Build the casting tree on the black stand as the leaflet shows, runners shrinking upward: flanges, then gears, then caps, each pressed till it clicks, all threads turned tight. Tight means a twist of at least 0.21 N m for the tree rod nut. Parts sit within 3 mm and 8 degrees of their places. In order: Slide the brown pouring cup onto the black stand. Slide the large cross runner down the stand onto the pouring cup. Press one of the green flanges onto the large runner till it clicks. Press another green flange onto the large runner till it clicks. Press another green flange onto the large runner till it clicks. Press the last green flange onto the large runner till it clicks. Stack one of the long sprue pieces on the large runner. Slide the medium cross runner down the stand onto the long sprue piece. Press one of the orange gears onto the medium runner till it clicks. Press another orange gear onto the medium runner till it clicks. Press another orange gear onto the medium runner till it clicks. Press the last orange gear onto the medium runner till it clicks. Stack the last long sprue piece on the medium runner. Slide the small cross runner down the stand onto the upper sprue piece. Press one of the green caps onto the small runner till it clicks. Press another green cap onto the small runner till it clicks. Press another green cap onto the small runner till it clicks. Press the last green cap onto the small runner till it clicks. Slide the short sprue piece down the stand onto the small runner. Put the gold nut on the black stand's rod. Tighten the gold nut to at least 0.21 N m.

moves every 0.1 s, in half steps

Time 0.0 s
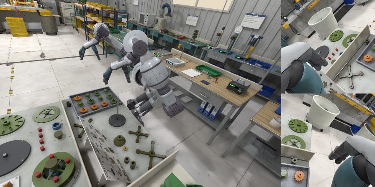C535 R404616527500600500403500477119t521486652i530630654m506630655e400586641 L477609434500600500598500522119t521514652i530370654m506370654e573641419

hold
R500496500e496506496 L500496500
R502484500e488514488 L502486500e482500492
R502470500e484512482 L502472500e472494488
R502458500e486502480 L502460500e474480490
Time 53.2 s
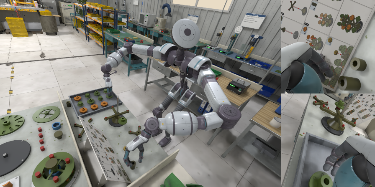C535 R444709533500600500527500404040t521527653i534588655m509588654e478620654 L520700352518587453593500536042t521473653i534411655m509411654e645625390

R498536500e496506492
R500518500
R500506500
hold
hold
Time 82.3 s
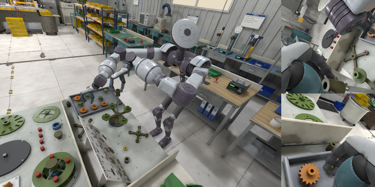C535 R408696476500600499401500516041t521528653i534589655m509589655e462617582 L477641451515591460593501536024t521465653i534420655m509421654e579606407

L500526500
L500524498e506508496
L500526500e506508496
L500524500
L500524500
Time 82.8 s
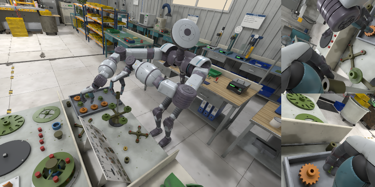C535 R408696476500600499401500516041t521528653i534589655m509589655e462616582 L476648451514591461593501536024t521465653i534420655m509421654e580609407

L500516500
hold
hold
hold
hold
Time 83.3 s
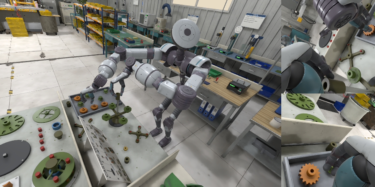C535 R408696476500600499401500516041t521528653i534589655m509589655e462616582 L477650451514591461593501536024t522465653i534420655m509421654e580610407

L500530498
L500560498
L502590498e508544498
L500596498e508544498
L500600498e508548500
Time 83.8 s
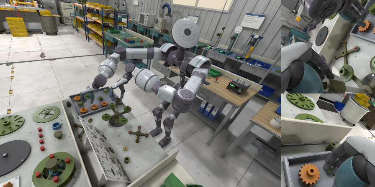C535 R408696476500600499401500516041t521528653i534589655m509589655e462616582 L477664451514591461593501536024t522465653i534420655m509421654e580617407

L500602498e508552502
L500596498e510552502
L502592498502500502500e510546502
L502574498
L500548498
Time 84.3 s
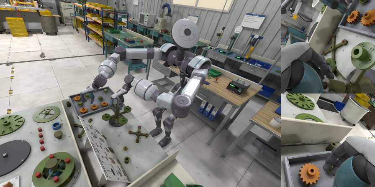C535 R408696476500600499401500516041t521528653i534589655m509589655e462616582 L477687451514591461593501536024t522465653i534420655m509421654e582629408

L500524498
L500510498t501477493m499509496
hold
hold
Rt500503500i500498500m500497500 L500504498t501482495i499510497m500507497
Rt500502500i500499500m500499500 L500502498t500494499i500503499m500503499
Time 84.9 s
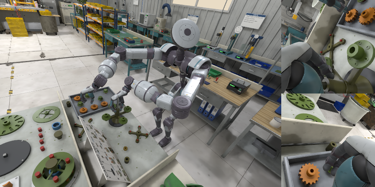C535 R408696476500600499401500516038t521529653i534588655m509587655e462616582 L477689451514591461593501536024t522465653i534420655m509421654e582631408

Rt501509498i499495499m500495498 Lt500501500i500499500m501500500
Rt500501500i500498500m500498500 L500502498m500499500
Rt500503500i500498500m500498500 Li499499500
Rt500511498i499494499m500494499 L500498502t500500499i500499500m500499500
Rt500499501i500499500m500499500 L492480518t500502500i500497500m500497500
Rt500501500i500498500m500498500 L488458540t500507500i500493500m500492500
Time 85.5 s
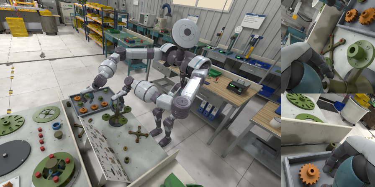C535 R408696476500600499401500516022t522539652i533582654m509581654e462616582 L476689451514591461593501536030t521468653i534417655m509418654e581630409

Rt499494502i501502501m500503501 L497444566t500511500i500490499m500487500e458474523
R500502498 L517444582i500491500m500489500e462476520
R506506478t500498500i500501500 L549458581502504500500t500505500i500495500m500494500e482486510
R513514454 L577480565506506498500t500501500e512502492
R519522426 L590504507512514500500e571510455
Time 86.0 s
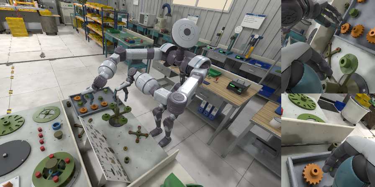C535 R409697473500600499401501516031t521533653i534584655m509584655e463617578 L483678470512592462594501534051t521478653i534407655m509406654e576627411

R523528412 L589522451520520500500e629514426
R525532404 L585534411524526502500e675516414
R525528402 L579534401526526502500e687512426
R525528406 L575536399528526502500e693506440
R523526412 L571536401528526502500e689498456
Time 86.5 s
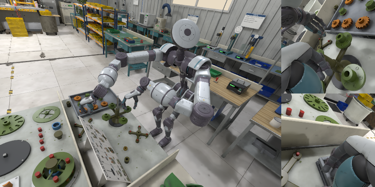C535 R415704449501600500401501516031t521533653i534584655m509584655e469623555 L504685453505597478599498514051t521478653i534407655m509406654e615629394

R519526426 L569540399526526504500e678492472
R513518442 L565540395524524504500
R508510468 L557546393520520502500
L547550393518516502500
L535556394514512502500
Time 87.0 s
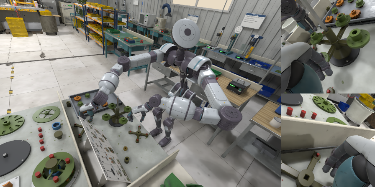C535 R419708437500600500401500516031t521533653i534584655m509584655e475626541 L519696429501600495600499494051t521478653i534407655m509406654e650628391

L523558396508508502500e550496503
L513554412504504502500
L507542430
L504524462
hold
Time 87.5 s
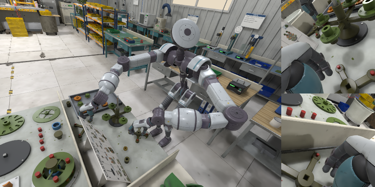C535 R418708437500600499401500516031t521533653i534584655m509584655e475626542 L523707410500600500599500490051t521478653i534407655m509406654e658628391

L500500500
L500500500
hold
hold
R504510500
R506522502500498500500
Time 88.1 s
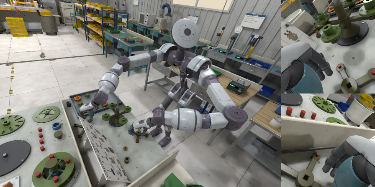C535 R418709437500600499401500516031t521533653i534584655m509584655e475626542 L523707409500600499600500490051t521478653i534407655m509406654e658628391

R506540502
R502550500
R500548498
R500536500
R500516500
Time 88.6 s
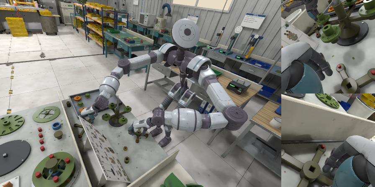C535 R419719438500600500401500515031t521533653i534584655m509584655e477632541 L523707409500600499600500490051t521478653i534407655m509406654e658628391

hold
hold
hold
hold
R500500500t500503500i500497500m500496500
Rt500506500i500493500m500493500
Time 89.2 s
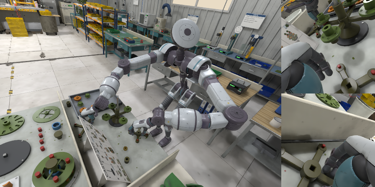C535 R419719438500600499401500515028t522534653i534582655m509582655e477633541 L523707409500600499600500490051t521478653i534407655m509406654e658628391

Rt500510500i500490500m500490500
Rt500504500i500495500m500499500
Rt501511497i499495498m500495497
Rt502521493i498491496m499490495
Rt503529489i498486495m499485494
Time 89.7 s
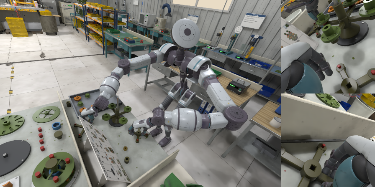C535 R419720438500600499401500515013t522542652i533575654m509576653e477633541 L523707409500600499600500490051t521478653i534407655m509406654e658628391

R500496500t503526490
R500472500t503526490e492480502
R502444502e486464510
R506412506500494500500i498486495e476448526
R512398514500488500500e471444542
